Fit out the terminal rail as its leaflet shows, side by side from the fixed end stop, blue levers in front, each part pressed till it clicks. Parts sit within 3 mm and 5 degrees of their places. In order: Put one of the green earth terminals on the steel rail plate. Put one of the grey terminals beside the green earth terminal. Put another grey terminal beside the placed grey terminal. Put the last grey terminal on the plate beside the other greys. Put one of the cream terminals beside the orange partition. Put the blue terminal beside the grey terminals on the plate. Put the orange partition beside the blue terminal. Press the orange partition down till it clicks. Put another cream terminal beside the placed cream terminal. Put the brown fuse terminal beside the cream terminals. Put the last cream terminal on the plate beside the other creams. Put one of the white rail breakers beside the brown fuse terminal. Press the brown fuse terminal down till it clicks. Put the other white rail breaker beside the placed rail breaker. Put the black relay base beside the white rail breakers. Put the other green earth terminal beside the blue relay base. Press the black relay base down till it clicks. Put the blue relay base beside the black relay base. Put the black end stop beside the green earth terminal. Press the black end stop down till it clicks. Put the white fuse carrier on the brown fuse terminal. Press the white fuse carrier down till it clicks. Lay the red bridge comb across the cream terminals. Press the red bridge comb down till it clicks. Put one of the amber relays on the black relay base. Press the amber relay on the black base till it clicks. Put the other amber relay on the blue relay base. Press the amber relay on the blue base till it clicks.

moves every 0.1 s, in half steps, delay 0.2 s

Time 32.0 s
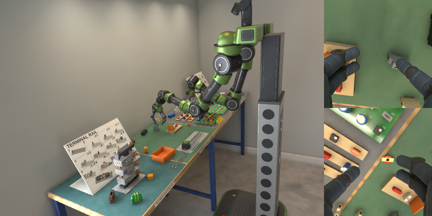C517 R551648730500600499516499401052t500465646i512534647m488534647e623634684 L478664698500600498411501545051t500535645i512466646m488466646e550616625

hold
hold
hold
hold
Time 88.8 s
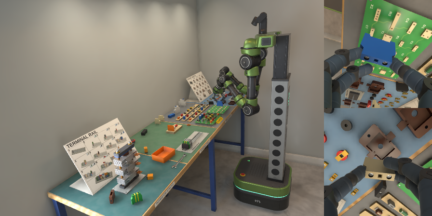C517 R639658856501600500534500406029t500476645i512516644m488528647e704656808 L618659781517594528405508530028t500524645i512471647m488486644e663657703

Lt500491497 B500523500
Lt500492498m500498501 B500531500
Li500516496 B500537500
Lt500491497i500517495m500499500 B500542500
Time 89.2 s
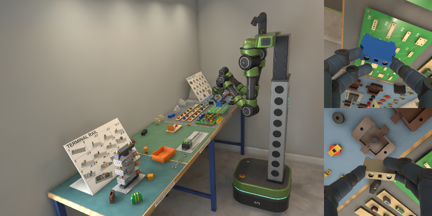C517 R634658848500600500534500406029t500476645i512516644m488528647e699656800 L614659774517594528405508530029t500524645i512471647m488485644e659657695

B500548499
Lt500491498i500516496 B500553499
Lt500489497i500517495m500501499 B500558500
Lt500488496i500518495m500503499 B500562500
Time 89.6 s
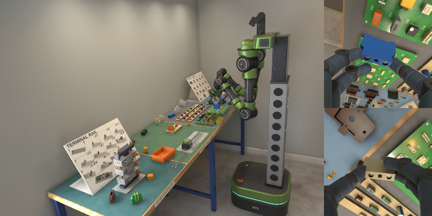C517 R625658832500600500534500406029t500476645i512516644m488528647e690656784 L604659757517594528405508530029t500524645i512472647m488484644e649657679

Lt500487496 B500566500
Li500519495 B500570499
B500572500
B500574499
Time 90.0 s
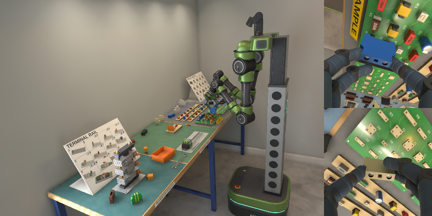C517 R611658808501600500534500406029t500476645i512516644m488528647e676656760 L590659733517594528405508530028t500524645i512471647m488486643e635657655

Lt500489497i500517495m500499500 B500575500
B500577499
B500577500
B500576499
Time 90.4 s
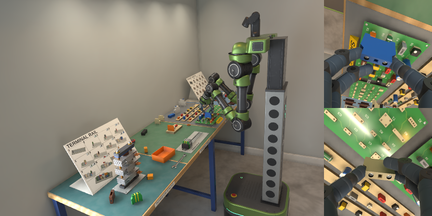C517 R596658781501600500534500406029t500476645i512516644m488528647e661656733 L575659706517594528405508531028t500524645i512471647m488486643e620657628

Li500518495 B500575500
B500573499
B500571500
B500567500
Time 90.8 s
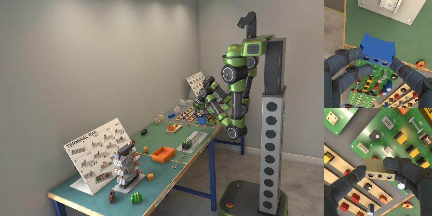C517 R580658754501600500534500406029t500476645i512516644m488528647e645656706 L559659679517594528405508531028t500524645i512471647m488486643e604657601

B500564500
B500560499
B500556499
B500551500
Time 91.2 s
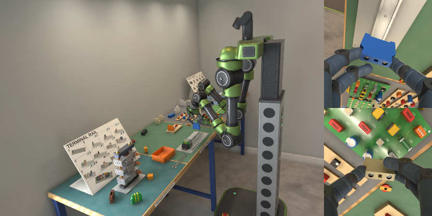C517 R568658733501600500533500406029t500476645i512516644m488528647e635656688 L547659658517594528405508531028t500524645i512471647m488486643e594657583

B500545500
B500539500
B500533500
B500527500
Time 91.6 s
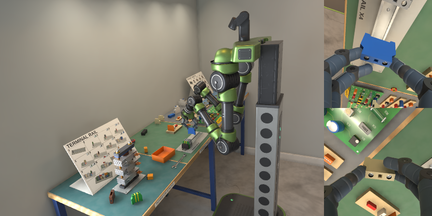C517 R558657715501600500533500406029t500476645i512516644m488528647e624656669 L536659640517594528405508531028t500524645i512471647m488486643e583657565

B500520500
B500513500
hold
hold
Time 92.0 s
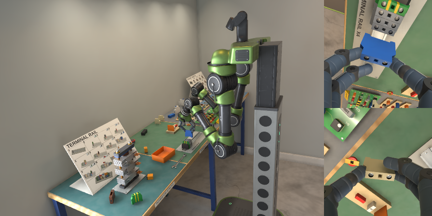C517 R552658706501600500533500406029t500476645i512516644m488528647e618656659 L531659631517594528405508531028t500524645i512471647m488486643e577657554

hold
hold
hold
hold
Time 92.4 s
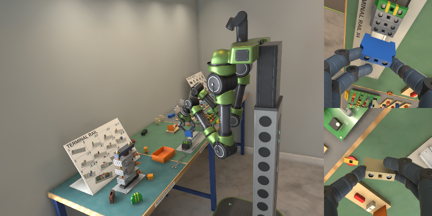C517 R553658706501600500533500406029t500476645i512516644m488528647e617656658 L531659632517594528405508531028t500524645i512471647m488486643e576657553

L500514500i500519494
L502530504497502499500
L502548506
L503558501
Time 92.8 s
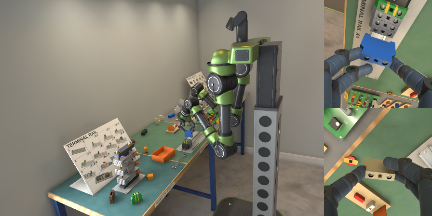C517 R552658706501600500533500406029t500476645i512516644m488528647e617656658 L531661632517594528405508531028t500524645i512471647m488486643e576657553

L501556497
L499546492
L499534494
L498528496
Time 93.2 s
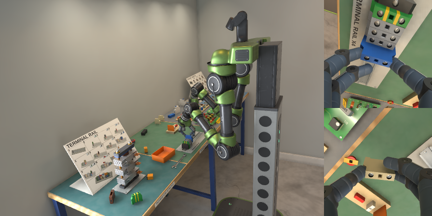C517 R552658706501600500533500406029t500476645i512516644m488528647e617656658 L531670632518595527406509532028t500524645i512472647m488486643e579657548

L499524498
L500524496
L500524496
L499530494
